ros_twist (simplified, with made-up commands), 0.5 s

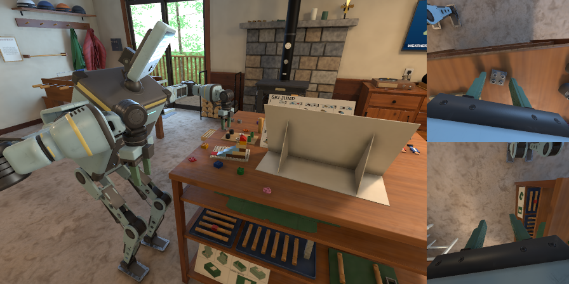R 400 -285 150, 0 1 -100, -18 98 1, 50. L 367 539 19, -1 0 -100, 32 95 0, 50. Base. Camera 839 -710 540, -37 82 -43, 91 41 0

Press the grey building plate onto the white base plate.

right_twist: {linear: {x: 0.000, y: 0.000, z: 0.000}, angular: {x: 0.00, y: 0.00, z: 0.00}}
right_gripper: {position: 0.050}
left_twist: {linear: {x: 0.001, y: 0.000, z: -0.013}, angular: {x: 0.00, y: 0.00, z: 0.00}}
left_gripper: {position: 0.051}
cmd_vel: {linear: {x: 0.000, y: 0.000}, angular: {z: 0.000}}
